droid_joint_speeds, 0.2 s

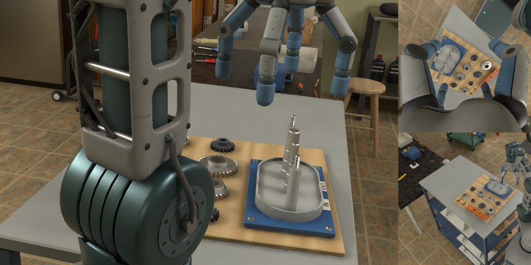R joints 46 -15 -11 94 -1 97 -105, 405 -256 262, 0 0 -100, 25 97 0, 136, tips 0 -77 158, 78 0 158, 0 78 158, -78 0 158. Torso joints 580. Base. Camera -221 -210 436, 92 8 -39, 11 -99 5

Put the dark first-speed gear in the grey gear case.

[-0.41, 0.16, 0.15, -0.15, -0.03, 0.00, 1.03, 0.27, 0.000, 0.034, 0.001, -0.030, 0.000, 0.001, 0.000, -0.032, 0.001, 0.032, 0.000, 0.001, 0.000, 0.000, 0.000, 0.00]
